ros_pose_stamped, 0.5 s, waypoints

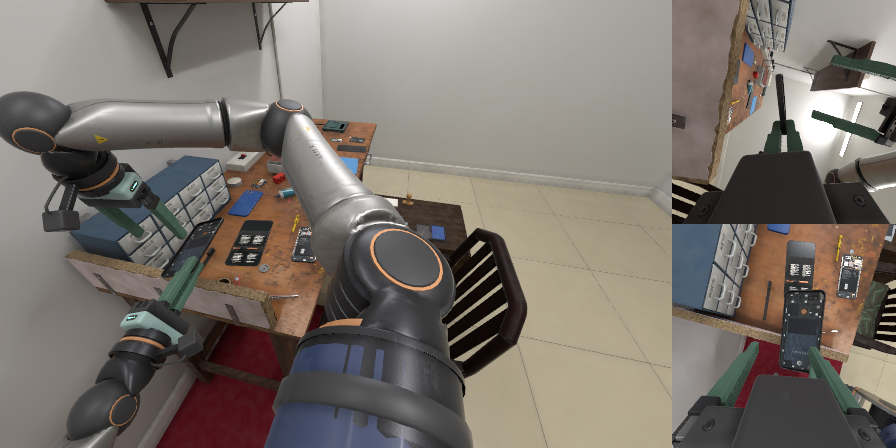R 466 -350 266, 5 -27 -96, -98 -18 0, 73. L 397 -328 211, 18 -98 0, 34 7 94, 7. Camera 60 -82 591, 18 -74 -65, -97 -24 0
right_pose: {position: {x: 0.4658, y: -0.3498, z: 0.2656}, orientation: {x: 0.760, y: -0.635, z: 0.105, w: 0.087}}
right_gripper: {position: 0.0731}
left_pose: {position: {x: 0.3971, y: -0.3282, z: 0.2111}, orientation: {x: 0.681, y: 0.184, z: -0.060, w: 0.706}}
left_gripper: {position: 0.0068}

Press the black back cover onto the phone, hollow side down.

right_pose: {position: {x: 0.4524, y: -0.3697, z: 0.2665}, orientation: {x: 0.764, y: -0.642, z: 0.044, w: 0.049}}
right_gripper: {position: 0.0796}
left_pose: {position: {x: 0.4197, y: -0.3248, z: 0.2317}, orientation: {x: 0.515, y: 0.481, z: -0.387, w: 0.595}}
left_gripper: {position: 0.0000}
